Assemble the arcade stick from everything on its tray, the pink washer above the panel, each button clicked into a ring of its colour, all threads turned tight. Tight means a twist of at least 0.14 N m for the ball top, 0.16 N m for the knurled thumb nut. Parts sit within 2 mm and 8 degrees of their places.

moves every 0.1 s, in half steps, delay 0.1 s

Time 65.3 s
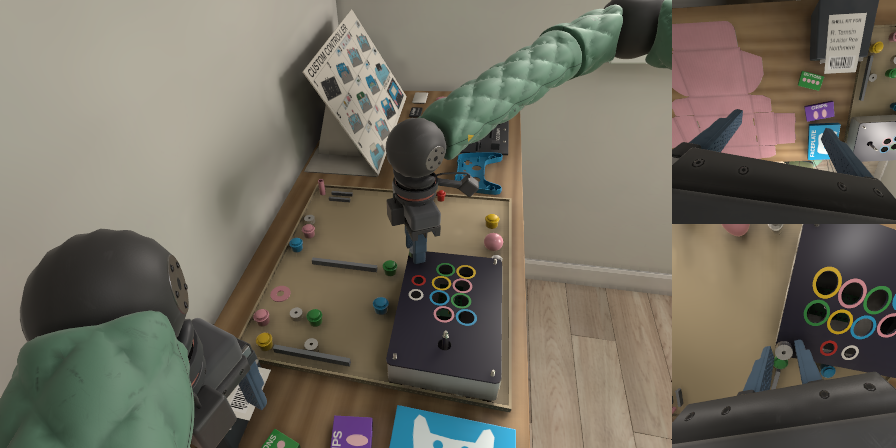C540 R524645396500600500523500403030e631576462 L465602293501600500552500585110e509562175

hold
hold
hold
R503498499500522500469
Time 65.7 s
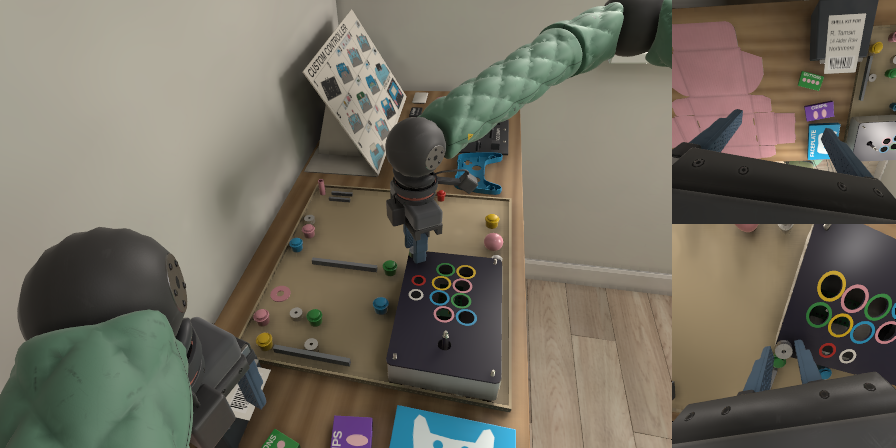C540 R523644396500600500526500404030e632575462 L465601293500600500553500585110e508563175

R503498499500546500500
R503498499500574500500
R502498501500594500500e487506494
R503498499500606500500
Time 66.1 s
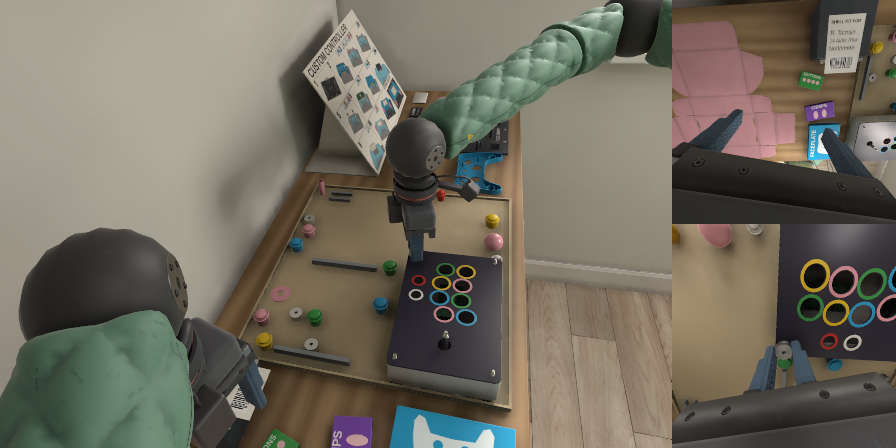C540 R523644396500600500494500400021e632575462 L465601293500600500553500585110e508563175

R503498499500608500500e487504494
R503498499500606500500
R503498499499608502500e492502494
R503498499499608502500 Le493506514
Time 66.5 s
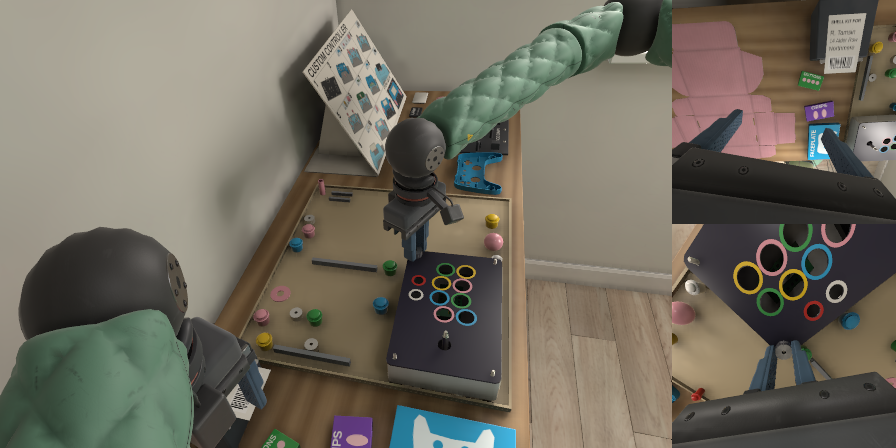C540 R524644397500600500423500436021e631575461 L465601293500600500553500585110e509562175

R501498498500606500500
R501496498500606500500
R503496499499606502500
R504496501499608502500
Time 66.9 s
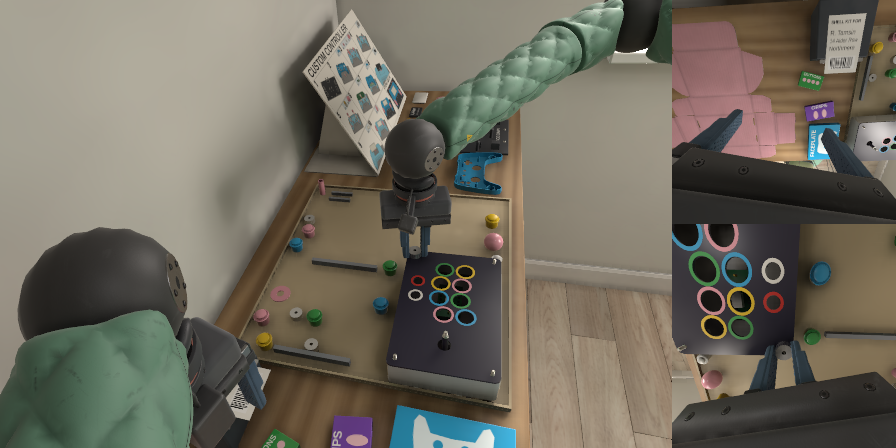C540 R523645396500600500401500511021e631573461 L465601293500600500553500585110e509563175

R504496501500608500500
R504496501500608500500
R503496499500608500500e487504494
R503496499500606500500
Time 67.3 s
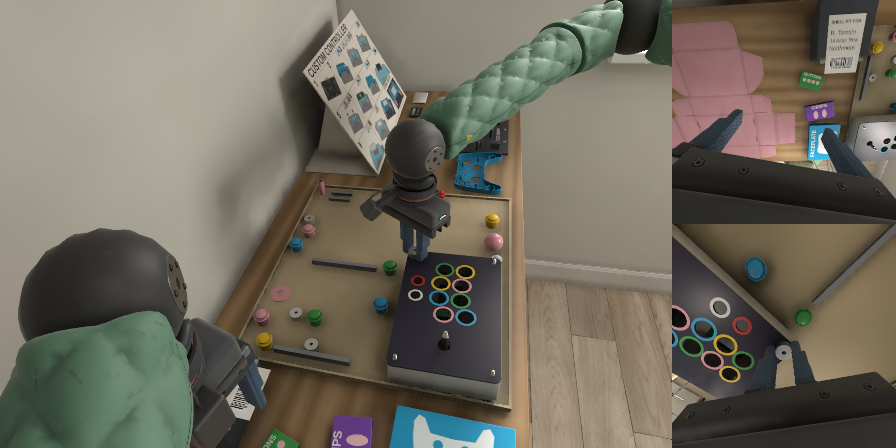C540 R523645396500600500441500581020e631574461 L465601293500600500552500585110e509563175

R503496499500606500500e489502495
R504496501500608500500
R504496501500606500500e492500494
R504496501500608500500 Le493508514
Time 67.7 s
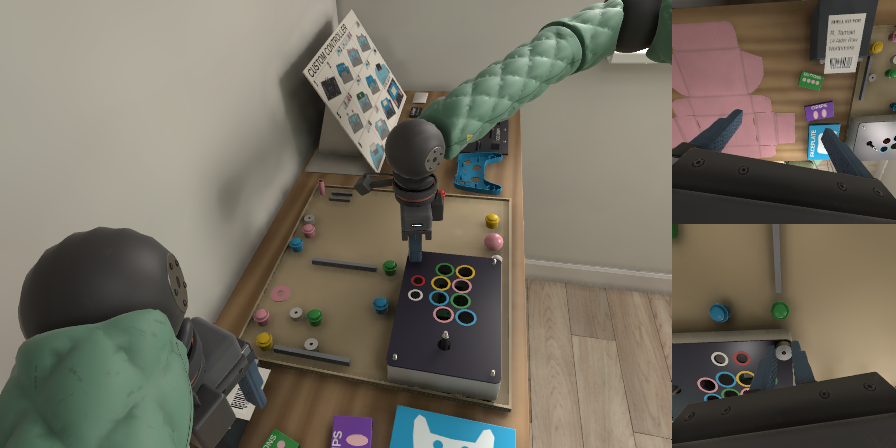C540 R523645396500600500518500598020e631573461 L465601293500600500553500585110e509562175

R504496501500606500500
R504496501500606500500
R503496499500606500500
R503496499500606500500
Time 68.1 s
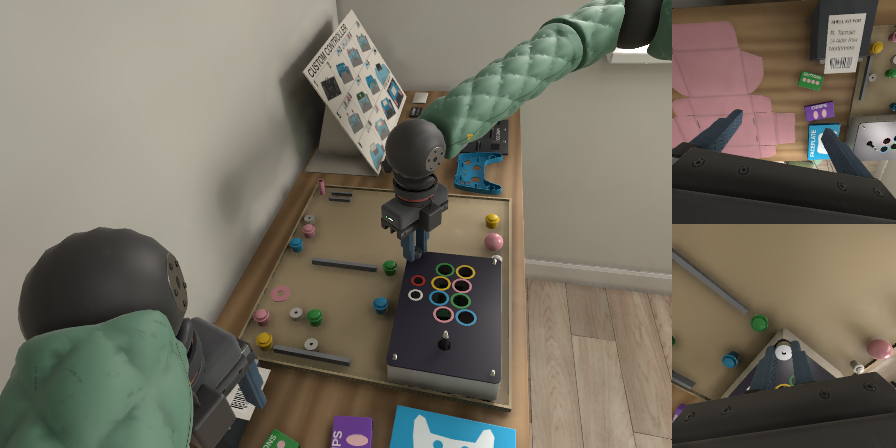C540 R523645396500600500585500553020e631572461 L465601293500600500553500585110e509563175

R503496499500606500500
R504496501500606500500e487504494
R504496501500604500500
R504496501500580500500
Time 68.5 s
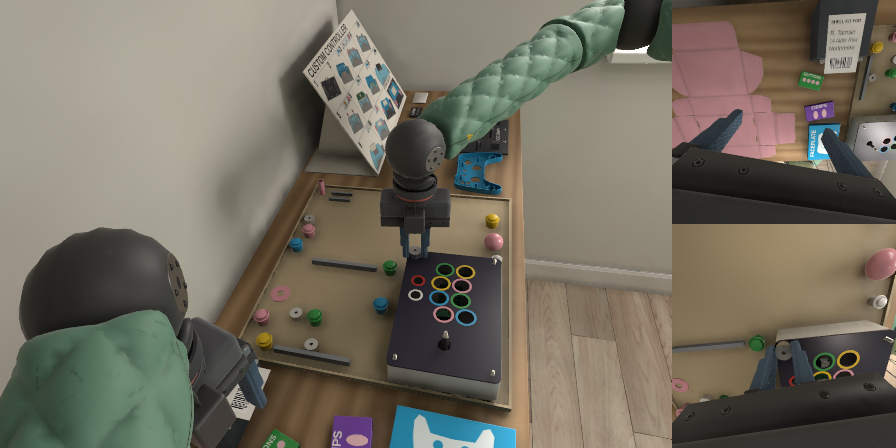C540 R523645396500600500597500476020e631572461 L465601293500600500553500585110e509563175

R504496501500534500500
hold
hold
R504496501500478500510
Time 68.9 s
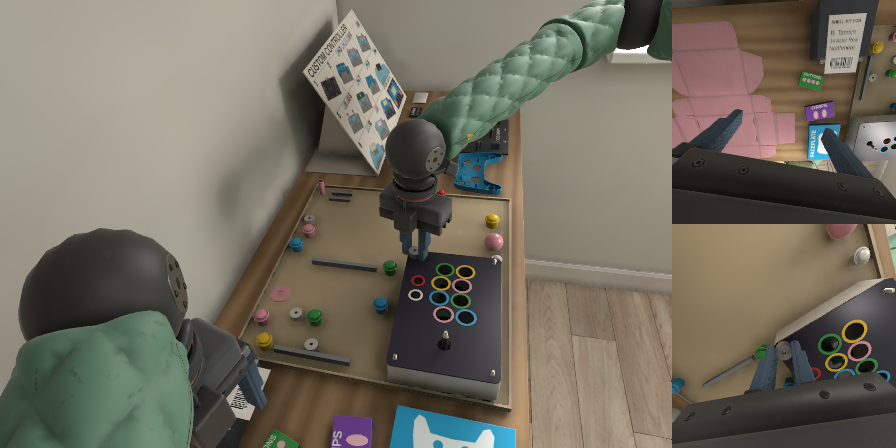C540 R523645396500600500582500443020e631572461 L465601293500600500552500585110e509562175

R504496501500452500500e487504494
R503496499500424500500
R500498500500406500500
R500498500500396500500e489510495
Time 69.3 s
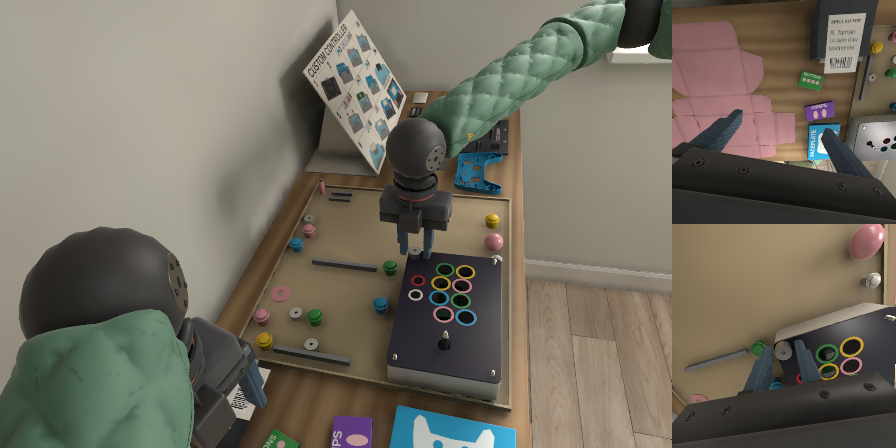C540 R524644396500600500596500473030e631571461 L465601293500600500553500585110e509562175

R502496501500394500500
R503496499500396500500
R503498499500396500500e491510496
R502498501499394502500
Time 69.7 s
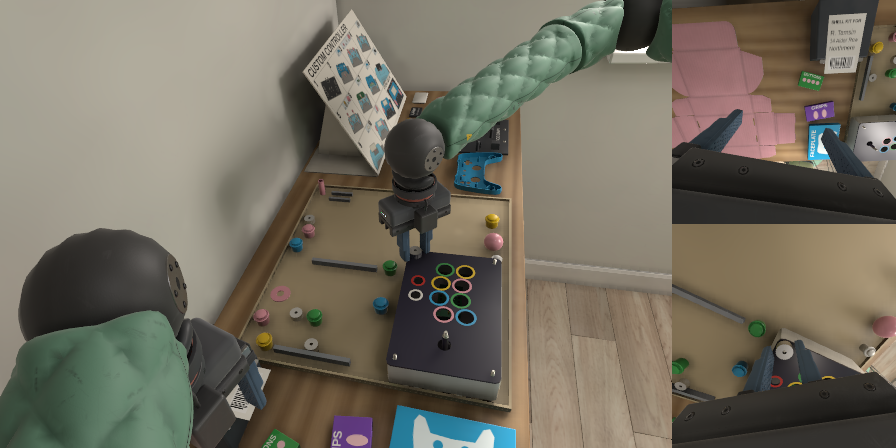C540 R523644396500600500587500550030e631573461 L465601293500600500553500585110e509563175

R502496501499396502500
R503498499500394500500e487508494
R503496499500394500500
R502496501500396500500
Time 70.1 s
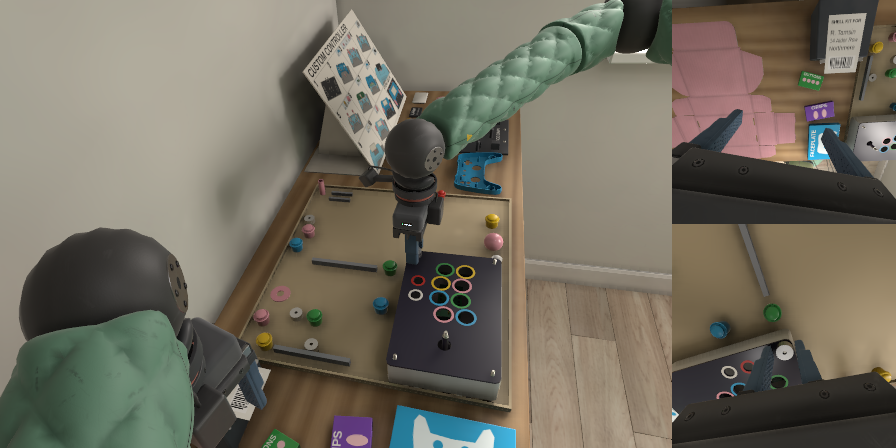C540 R523645396500600500524500597030e631573461 L465601293500600500553500585110e509563175

R502498501500394500500e489510495
R503498499499394502500
R503496499499394502500
R503496502500392500500e489508495
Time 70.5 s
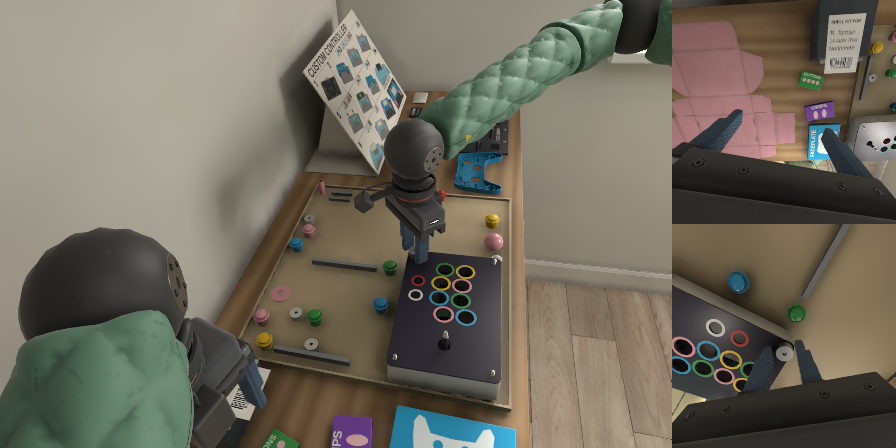C540 R523645396500600500448500585030e631574461 L465601293500600500553500585110e509563175

R502498501500396500500
R503498499500396500500
R503500499500394500500e489508495
R502498501500396500500
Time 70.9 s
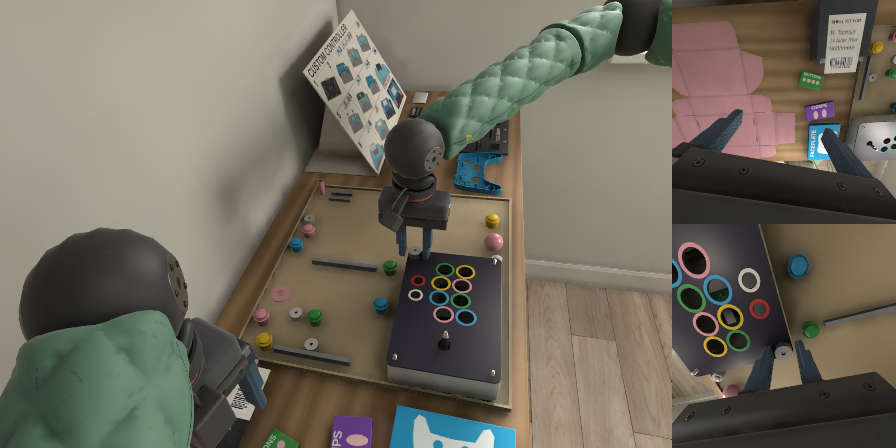C540 R523645396500600500402500520030e631575461 L465601293500600500553500585110e509562175

R502496501500394500500
R504498501500394500500
R504496501499396502500e495504497
R503496499499396502500
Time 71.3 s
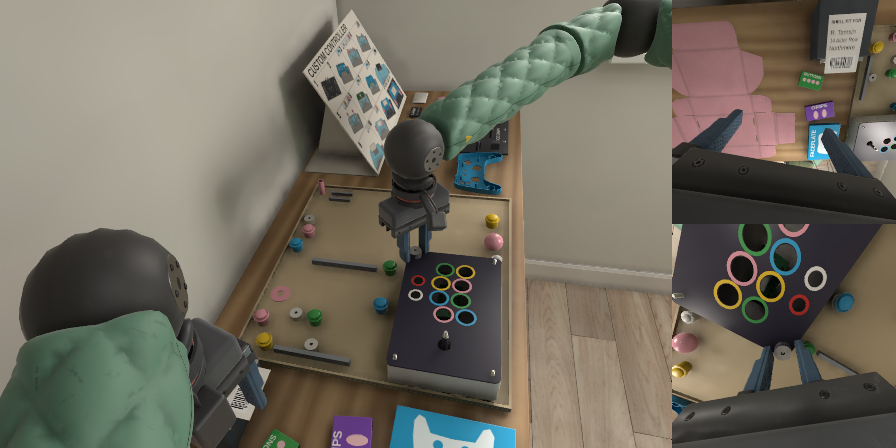C540 R523645396500600500418500443030e631575461 L465601293500600500553500585110e509562175

R502496501500396500500
R502496501500394500500e489504495
R503500499500394500500
R503498499500424500500
